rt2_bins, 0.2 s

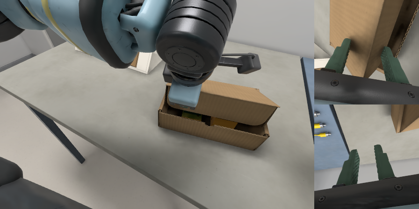R 508 -234 185, 58 1 -82, -1 100 0, 26. L 492 45 124, 50 1 -87, -87 -1 -50, 51. Base. Head 19 47. Camera 213 26 370, 65 22 -73, 32 -95 0

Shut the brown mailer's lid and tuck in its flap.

0 128 128 128 128 128 128 194 119 128 117 128 128 128 123 128 128 128 128 128
